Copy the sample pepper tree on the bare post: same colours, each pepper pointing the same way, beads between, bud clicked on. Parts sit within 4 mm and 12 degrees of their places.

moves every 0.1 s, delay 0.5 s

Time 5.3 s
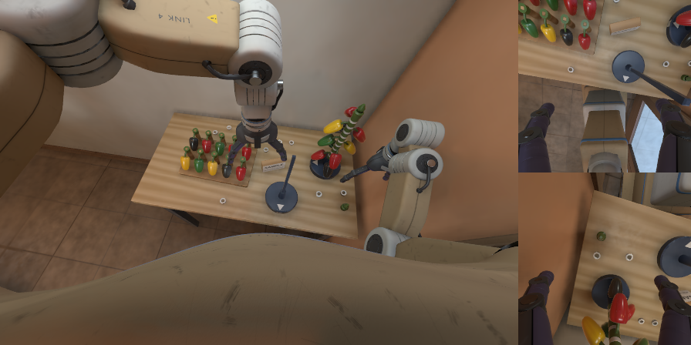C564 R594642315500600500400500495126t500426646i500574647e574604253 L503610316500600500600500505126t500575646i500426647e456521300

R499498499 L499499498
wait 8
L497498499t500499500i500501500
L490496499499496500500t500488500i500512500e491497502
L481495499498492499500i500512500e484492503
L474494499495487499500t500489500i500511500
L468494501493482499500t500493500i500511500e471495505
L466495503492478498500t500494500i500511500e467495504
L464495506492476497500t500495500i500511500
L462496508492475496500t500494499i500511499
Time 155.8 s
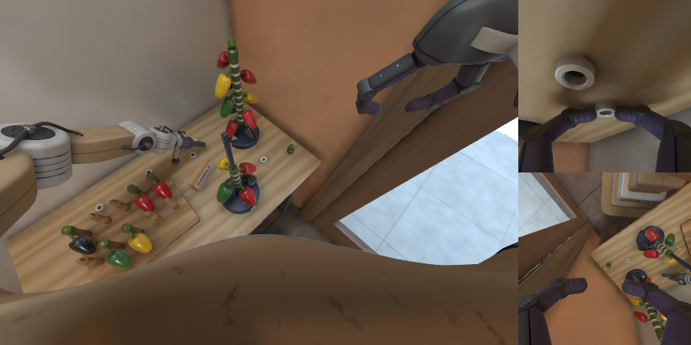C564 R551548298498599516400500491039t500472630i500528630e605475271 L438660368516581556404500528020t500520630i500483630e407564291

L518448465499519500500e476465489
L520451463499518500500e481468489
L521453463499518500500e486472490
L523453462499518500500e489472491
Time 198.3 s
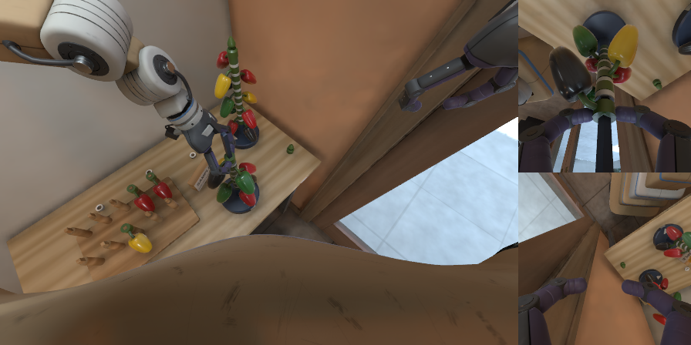C564 R571553305499599515400500491039t500472630i500527631e618480264 L488600309540591494511502599021t500519629i500481629e410514298

Lt500494497i500509496
Lt500501500i500501500
Lt500503500i500498500
L500499498t500505500i500496500
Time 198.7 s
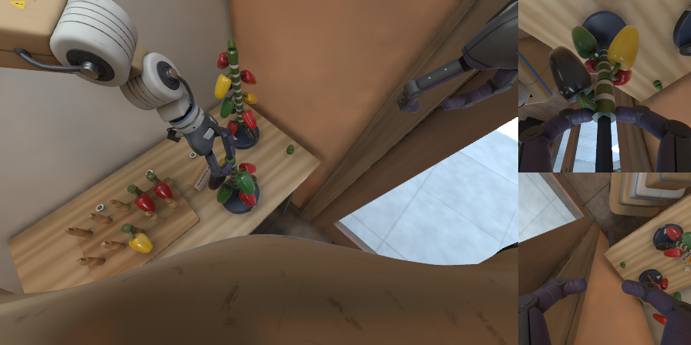C564 R571553305499599515400500491039t500472630i500527631e618481265 L488601309540591494511502599021t500519629i500481630e410516298

Lt500508500i500492500
hold
L499499499i500496500
Li500499500
hold
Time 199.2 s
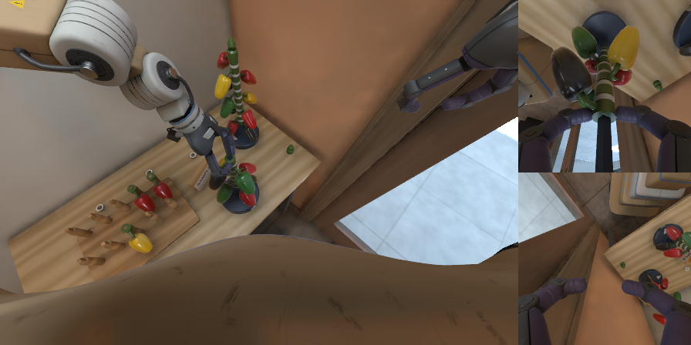C564 R571553305499599515400500491039t500472630i500527631e619481265 L488601309540591494510502599025t500521630i500479630e410516298

hold
L494494499
L485486500
L474486506500498500500
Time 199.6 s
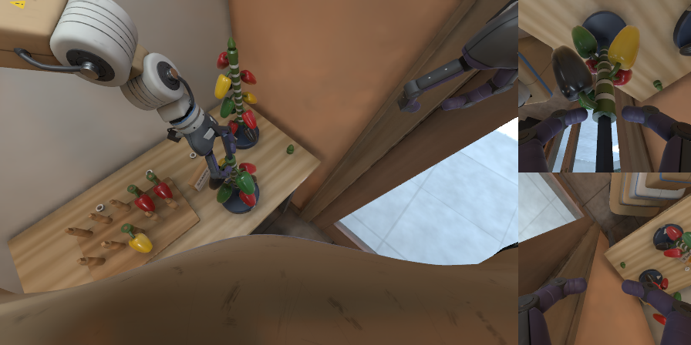C564 R571553305499599515400500491039t500472630i500527631e618481265 L488601309540591494511502599039t500529630i500473630e410516298

L463491514500495500500
L460505522500492499500
L461521529500490499500e480514492
L467533532501489499500e488520497
L469538533501488499500
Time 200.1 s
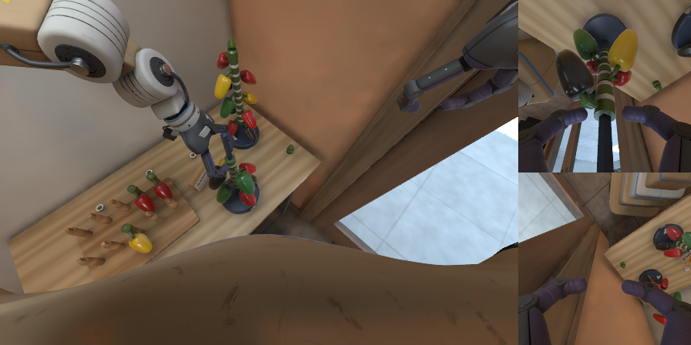C564 R571553305498599515400500491039t500472630i500527631e618481265 L484597309541591495510501599039t500529630i500473630e404513295

L470541532501487499500
L469540530501486499500
L467541528502485499500
L466540525502485499500
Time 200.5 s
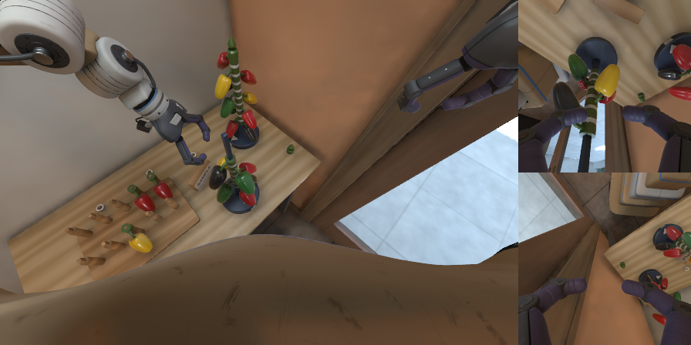C564 R571553305498599515400500491039t500472630i500527631e619481265 L470601319542591498500502600039t500529630i500473630e396516292

L465542523502484498500
L465542520502484498500
L469542517502484499500
L477540514503486499500
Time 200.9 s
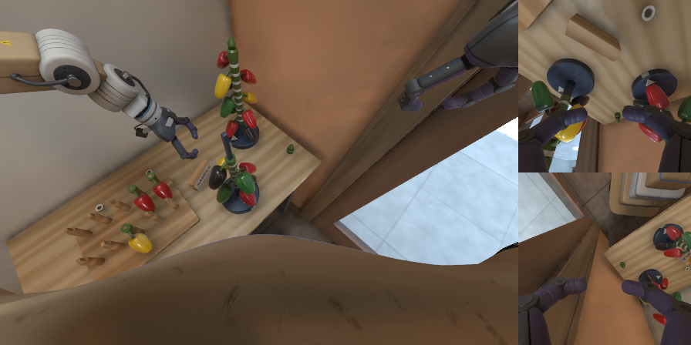C564 R571553305499599515400500491039t500472630i500527631e619480264 L455620335543590508479502598039t500529630i500473630e392530291

L488533511503489499500
L497525507502493499500
L502514503501496499500
hold
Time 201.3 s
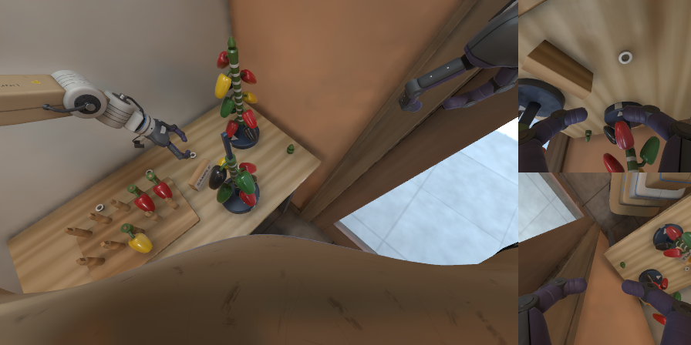C564 R571553304499599515400500491039t500472630i500527631e619480264 L439639345542589518457502590039t500529630i500473630e392544289

hold
hold
hold
hold
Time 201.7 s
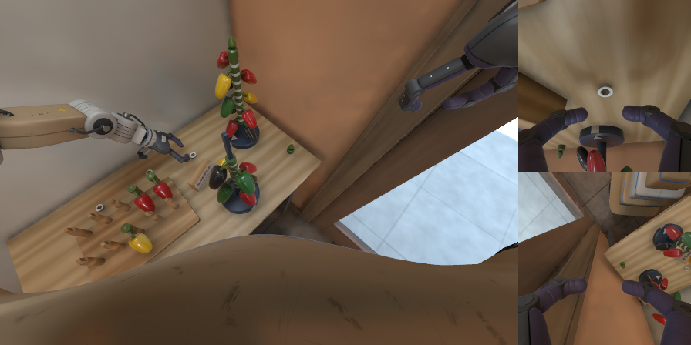C564 R571553304499599515400500491039t500472630i500527631e619480264 L435652349541588526446501584039t500529630i500473630e395553289

hold
L501498500
hold
hold
L501500499
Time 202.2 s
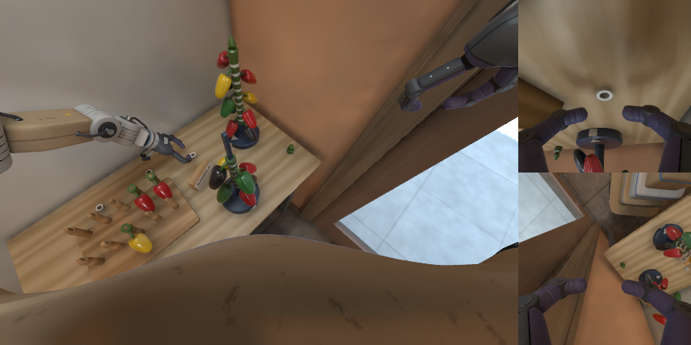C564 R571553305499599515400500491039t500472630i500527631e619480264 L435653349541587527445500583039t500529630i500473630e395554289

L505508501
L509516504
L508517503500500501500
L504514501
L501510499
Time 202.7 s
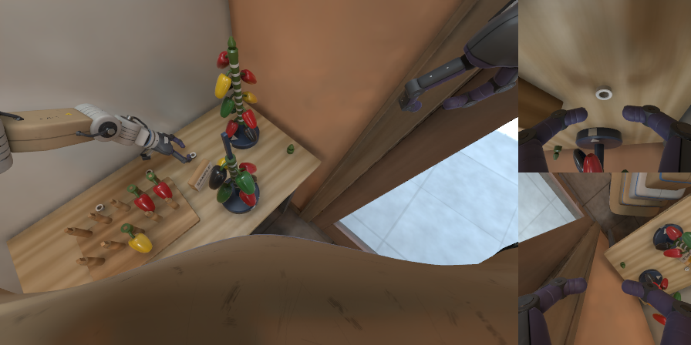C564 R571553305499599515400500491039t500472630i500527631e619480264 L435653350541587527445500583039t500529630i500473630e395554289

L501506499
L500503499
hold
hold
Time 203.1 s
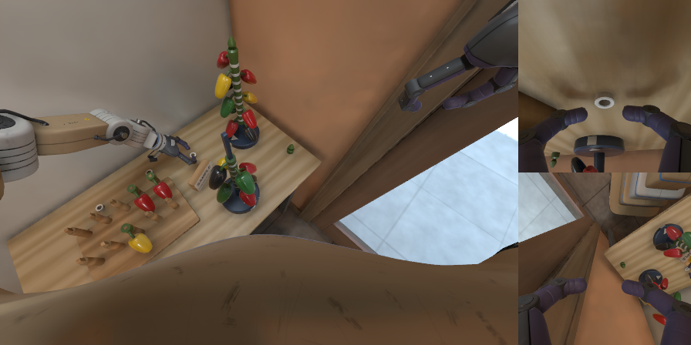C564 R571553305499599515400500491039t500472630i500527631e619480264 L438660351540588526445500584039t500529630i500473630e402560291

hold
Lt500494500i500505500
hold
hold
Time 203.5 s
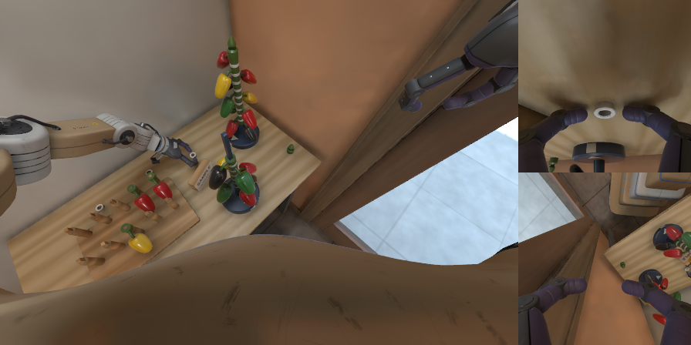C564 R571553304499599515400500491039t500472630i500527631e619480264 L438662351540588526445500584039t500529630i500473630e403562291

Lt500498500i500505500
hold
Lt500498500i500504500
Lt500497500i500504500
Li500504500
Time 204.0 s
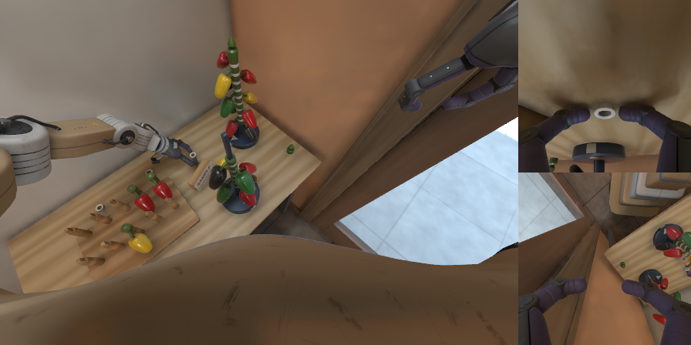C564 R571553304499599515400500491039t500472630i500527631e619480264 L438662351540588526445500584029t500523630i500477630e403562291

Lt500501500i500502500
Lt500498498i500506497
Lt500493496i500512493
Lt500489495i500516491
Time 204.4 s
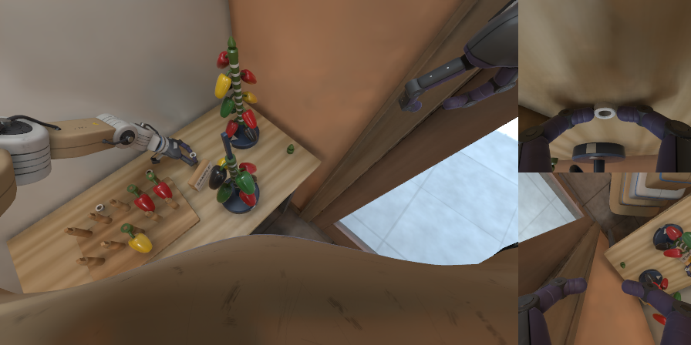C564 R571553304499599515400500491039t500472630i500527631e619480264 L438662351540588526445500584024t500521630i500481630e403561291

hold
Li500514493
Lt500494498i500509496
Lt500495499i500507497
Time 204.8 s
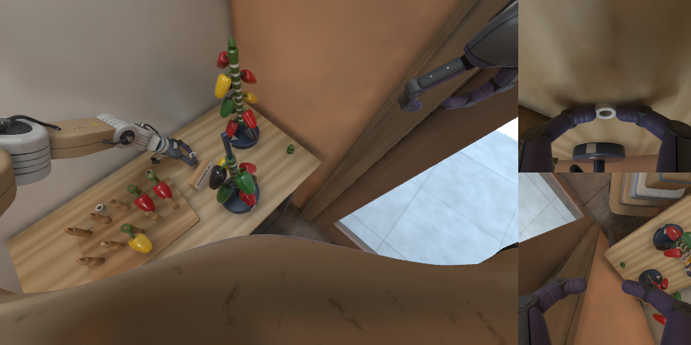C564 R571553305499599515400500491039t500472630i500527631e619480264 L438662351540588526445500584020t500520629i500484629e403561291

Li500508497
L500492498
L500482498i500508496
L501469497t500495498i500509496e484475501
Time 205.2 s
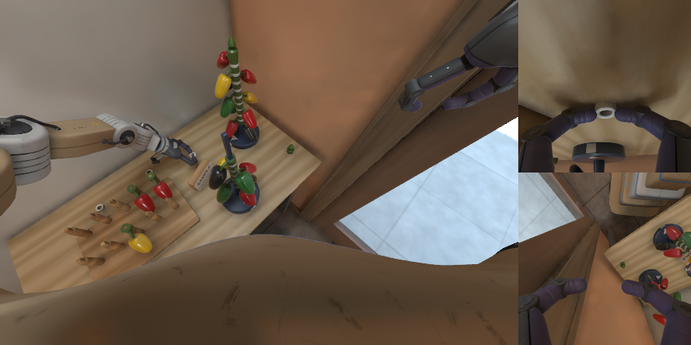C564 R571553305499599515400500491039t500472630i500527631e619480264 L438662352540588526445500584019t500519629i500484630e403561291

L504458493500501500500e480466500
L507449488500502500500t500493497i500510496
L510445482t500492496i500511494
L513445476499502500500t500491495i500513493
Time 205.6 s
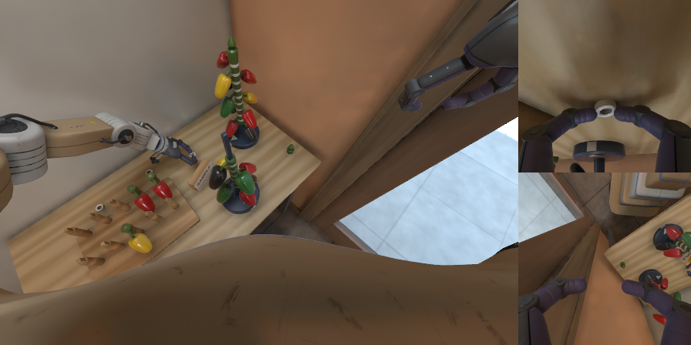C564 R571553304499599515400500491039t500472630i500527631e619480264 L438659351540588527445500584018t500519630i500484630e401559290

L516447473t500490495i500515492
L519448471499502500500t500489494i500517491
L521451469t500488493i500518489e490471492
L523451468e495471494
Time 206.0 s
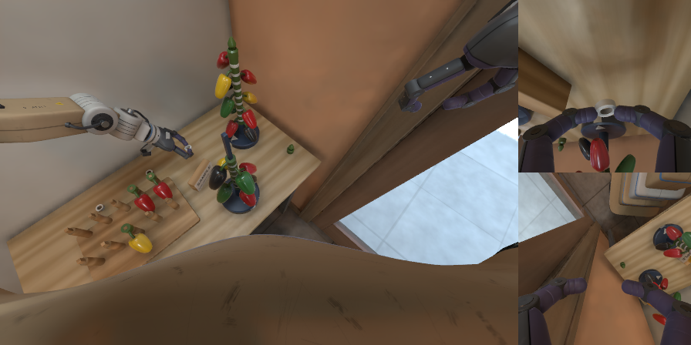C564 R571553304499599515400500491039t500472630i500527631e619480264 L440642348540588527446499584018t500519630i500484631e393548289

L524452468e497473495
L526453469e503474499
L528453471e509471503
L530454473499500500500e514469506
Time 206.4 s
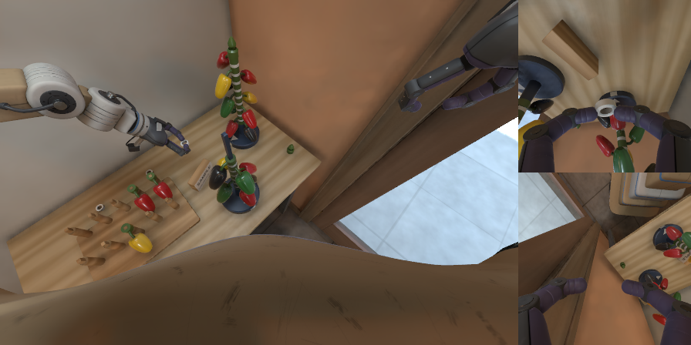C564 R571553305499599515400500491039t500472630i500527631e619480265 L448618335540588526447499585018t500519630i500484631e383531283

L532454475499499500500e519466507
L534453476e524463507
L536454477499499500500e529462506
L537458480e531464505
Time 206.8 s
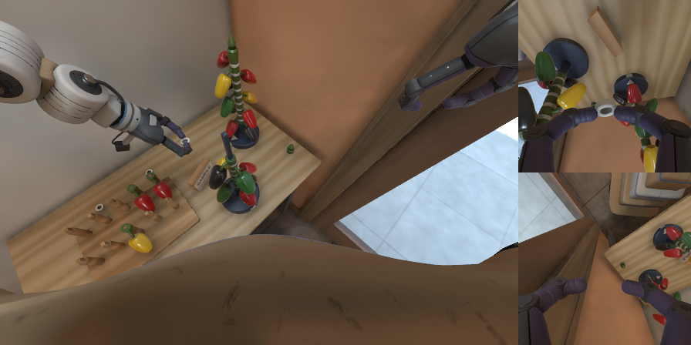C564 R571553305499599515400500491039t500472630i500527631e619480265 L457600323540588526447499585018t500519630i500484631e382522282

L536466485500499499500e532470504
L532477491e529479505
L525489498
L515498501
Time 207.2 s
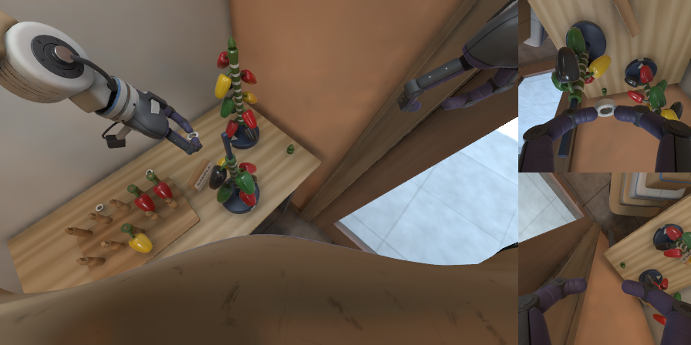C564 R571553305499599515400500491039t500472630i500527631e619480265 L473578312540588527446499584018t500519630i500484631e393503284

L506500500
hold
hold
hold
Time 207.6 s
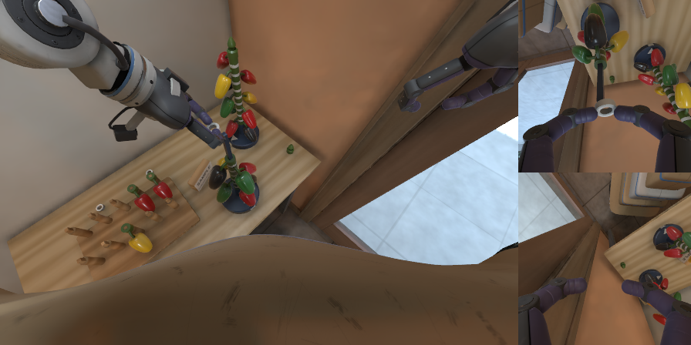C564 R571553305499599515400500491039t500472630i500527631e618480265 L485569309540588527445499583018t500519630i500484631e403494286

hold
L499499499
L498499499
hold
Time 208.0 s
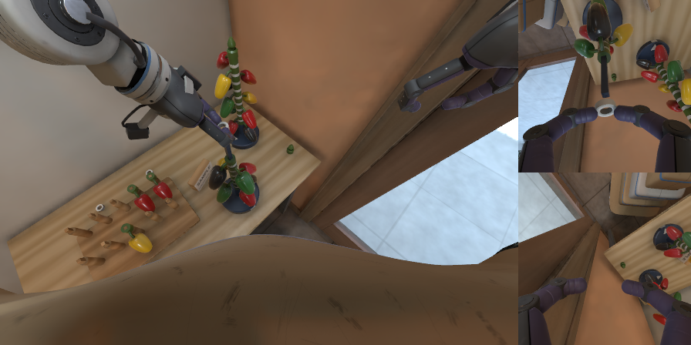C564 R571553305499599515400500491039t500472630i500527631e618480265 L488569309540588527445500584018t500519630i500484631e407494287

hold
hold
L500500498501500502500
L500502498504500506500
L501504498507499509500
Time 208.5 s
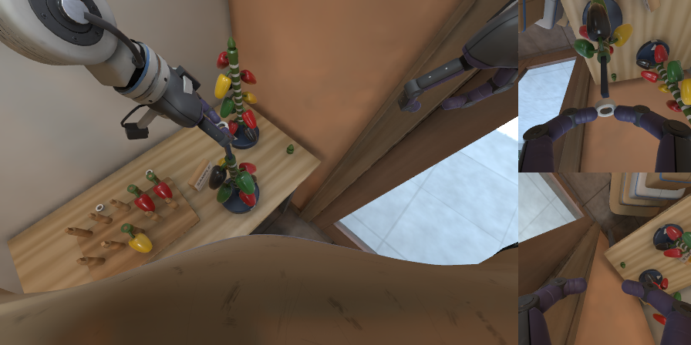C564 R571553305499599515400500491039t500472630i500527631e618480265 L487569309540587527445500584018t500519630i500484631e407494287

L501505498507499508500
L500505499
L499504499
L498504499
L499504498
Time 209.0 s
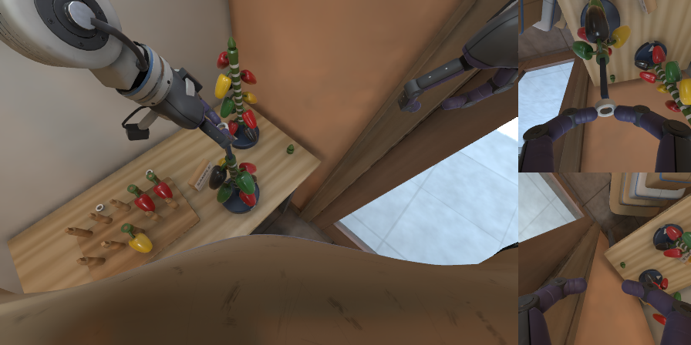C564 R571553305499599515400500491039t500472630i500527631e619480265 L488570309535589530445493583018t500519630i500484631e413491288

L500502498
hold
hold
hold
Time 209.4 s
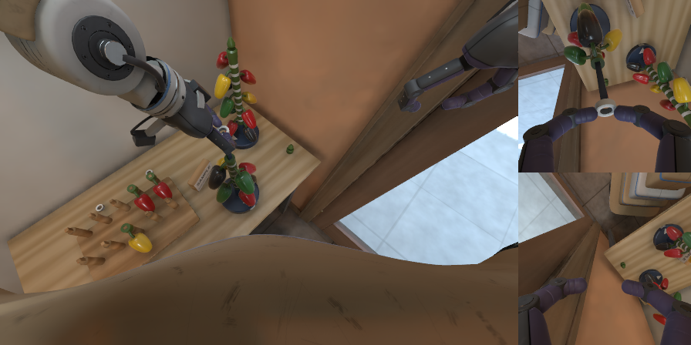C564 R571553305499599515400500491039t500472630i500527631e618480265 L488573309530589535445487583018t500519630i500484631e416490289

L499512499
L499526499
L499535499
L499538499e509525516
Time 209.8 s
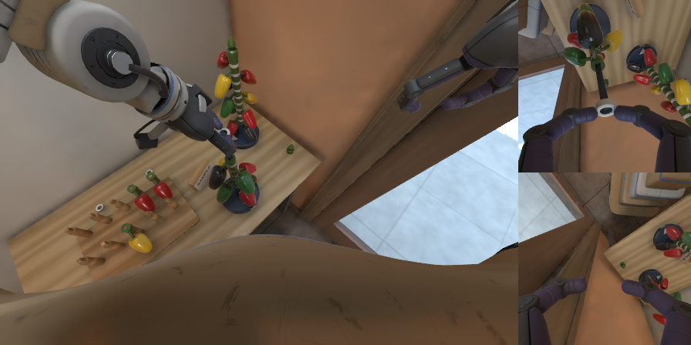C564 R571553305499599515400500491039t500472630i500527631e618480265 L488574309530589535445487583018t500519630i500484631e417491289

L499532498
L499521498
L499513498t500487492i500517490
L499508499
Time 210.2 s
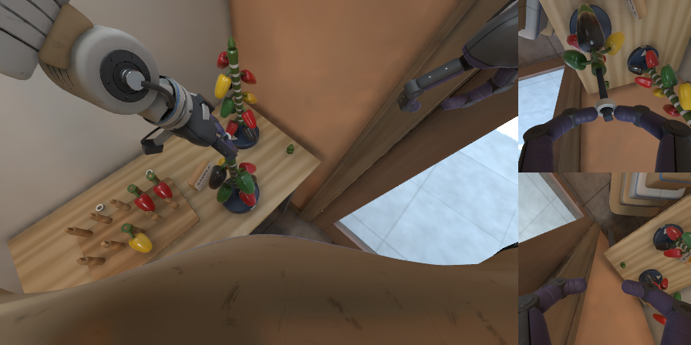C564 R571553305499599515400500491039t500472630i500527631e618481265 L488581309530589534445487583018t500519630i500484630e419497294

L499504499
hold
hold
Lt500489493i500516492
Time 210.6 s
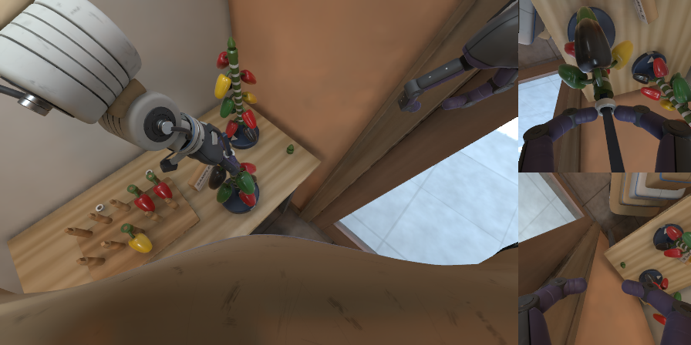C564 R571553305499599515400500491039t500472630i500527631e618480265 L488594309530589534445487583018t500519630i500485630e422505298

Lt500495497i500508497
Lt500501500i500499500
Lt500503500i500497500
Lt500505500i500495500
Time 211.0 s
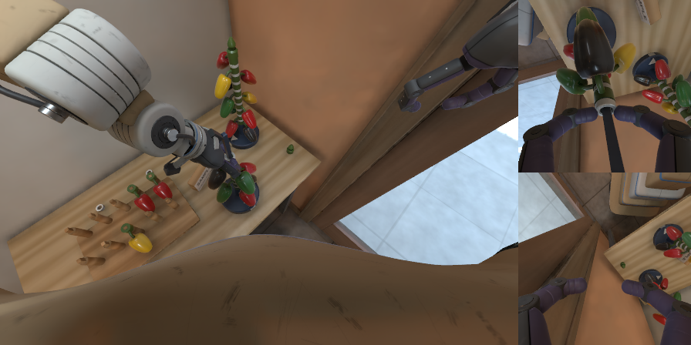C564 R571553305499599515400500491039t500472630i500527631e618481265 L488596309530589535445487583018t500519630i500484630e422506298

Lt500511500i500488500
Lt500507500
Li500493500
hold
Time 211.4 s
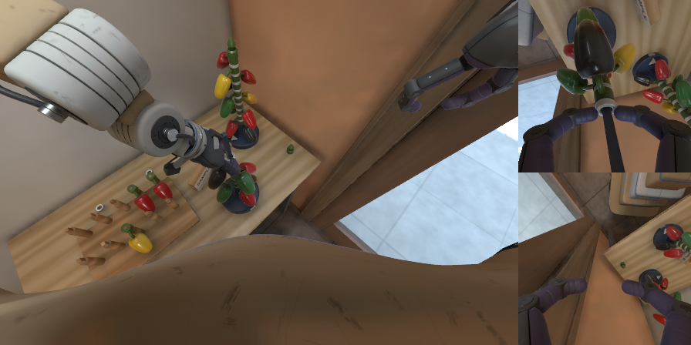C564 R571553305498599515400500491039t500472630i500527631e618480265 L488596309530589534445487583018t500519630i500485630e422506299

hold
hold
L493493495
L485485491
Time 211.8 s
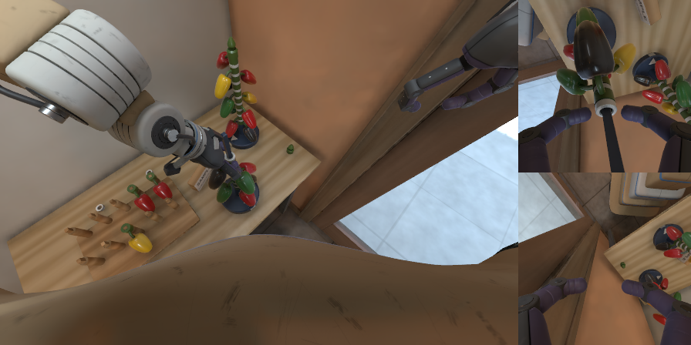C564 R571553305499599515400500491039t500472630i500527631e618480265 L488596309530589534445487583038t500529630i500474630e422506298

L474483494499494501500
L465486501498485501500
L461494512498479500500
L461502522498475500500
L461508527497473500500e485505496
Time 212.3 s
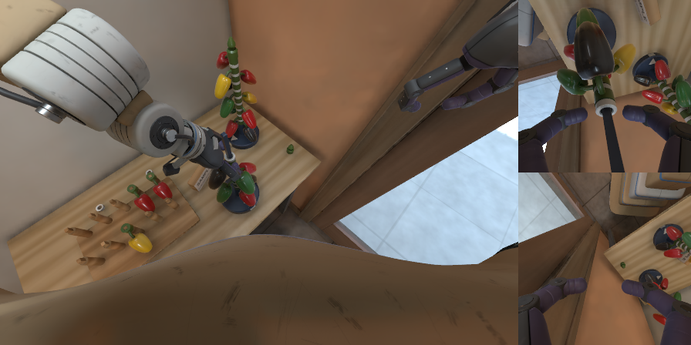C564 R571553305498599515400500491039t500472630i500527631e618480265 L486594308530589535445487583040t500529630i500473630e419503297

L465511527497473500500
L467512526498473500500
L469513526499473500500
L470513526500473499500
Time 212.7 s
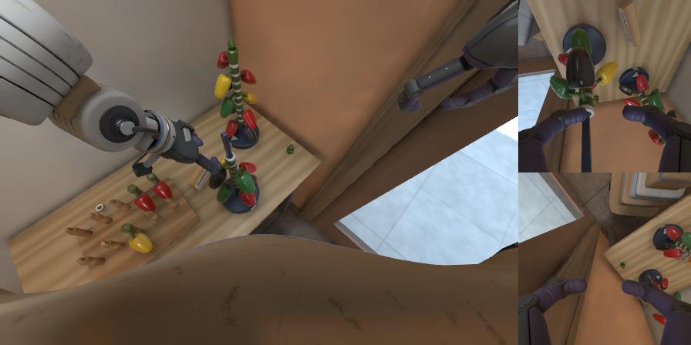C564 R571553305498599515400500491039t500472630i500527631e618481265 L473590310523590538431488571040t500529630i500473630e412500293

L471514524500473499500
L471515521500473499500
L472515518501473499500
L472517510502473499500
